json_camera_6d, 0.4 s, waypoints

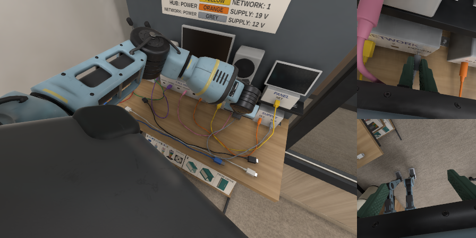R 416 166 127, 0 64 77, 71 54 -45, 110. L 262 -28 636, 29 16 94, 86 38 -33, 12. Base. Head 44 50. Camera 510, 0 -64 -77
{"right": {"position": [0.416, 0.166, 0.127], "rotation": [0.699, -0.548, 0.459, 0.715, 0.536, -0.449], "gripper": 0.110}, "left": {"position": [0.262, -0.028, 0.636], "rotation": [0.414, -0.910, 0.026, 0.863, 0.384, -0.327], "gripper": 0.012}, "base": [0.000, 0.000, 0.000], "head": [0.774, 0.873]}

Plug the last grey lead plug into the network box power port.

{"right": {"position": [0.417, 0.166, 0.127], "rotation": [0.699, -0.547, 0.460, 0.715, 0.536, -0.449], "gripper": 0.110}, "left": {"position": [0.268, -0.035, 0.643], "rotation": [0.409, -0.912, 0.008, 0.864, 0.385, -0.325], "gripper": 0.000}, "base": [0.000, 0.000, 0.000], "head": [0.772, 0.873]}
